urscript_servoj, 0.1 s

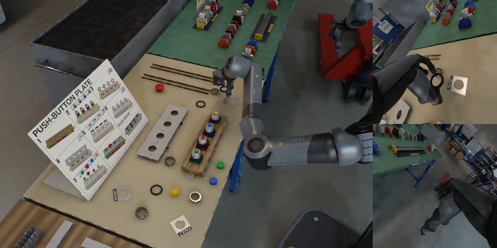R joints 75 120 -72 123 -106 77 -100, 442 -430 152, 0 0 -100, 58 -82 0, 96, tips 17 -13 122, 29 106 123, 6 107 125, -18 107 121. L joints 54 42 -47 96 49 -70 33, 669 76 69, 1 0 -100, -91 41 -1, 21, tips 16 -20 108, 26 -71 110, 6 -45 64, -14 -42 56. Torso joints 619. Base. Camera 20 1018 991, 48 -52 -71, -74 -67 0
servoj([1.3098, 2.0970, -1.2517, 2.1386, -1.8438, 1.3419, -1.7414]) # right
rq_move(0) # right
set_thumb([0.017, -0.013, 0.122]) # right
set_index([0.029, 0.106, 0.123]) # right
set_middle([0.006, 0.107, 0.125]) # right
set_ring([-0.018, 0.107, 0.121]) # right
servoj([0.9469, 0.7299, -0.8210, 1.6840, 0.8500, -1.2159, 0.5695]) # left
rq_move(198) # left
set_thumb([0.016, -0.020, 0.108]) # left
set_index([0.026, -0.071, 0.110]) # left
set_middle([0.006, -0.045, 0.064]) # left
set_ring([-0.014, -0.042, 0.056]) # left
set_torso([0.619])
set_base([0.000, 0.000, 0.0000])

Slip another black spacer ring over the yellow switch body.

servoj([1.3100, 2.0972, -1.2512, 2.1399, -1.8449, 1.3430, -1.7402]) # right
servoj([0.8441, 0.8707, -0.7387, 1.8399, 0.8590, -1.2705, 0.6385]) # left
rq_move(237) # left
set_thumb([0.018, -0.025, 0.107]) # left
set_index([0.025, -0.065, 0.108]) # left
set_ring([-0.013, -0.042, 0.056]) # left
set_base([0.000, 0.000, -0.0002])
